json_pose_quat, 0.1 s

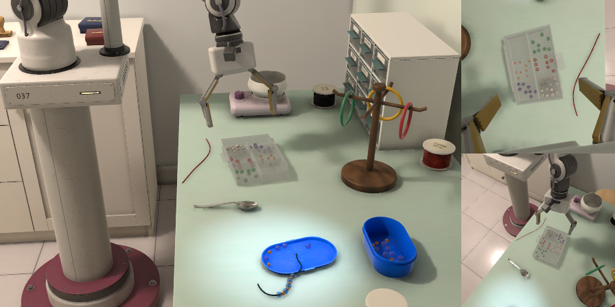R 352 508 91, 26 13 -96, 14 -99 -9, 144. Camera 1561 403 680, -87 5 -49, 7 100 -2
{"arm": {"position": [0.352, 0.508, 0.091], "rotation": [0.056, -0.987, -0.065, -0.134], "gripper": 0.144}}

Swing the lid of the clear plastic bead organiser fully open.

{"arm": {"position": [0.348, 0.517, 0.081], "rotation": [0.061, -0.987, -0.069, -0.134]}}
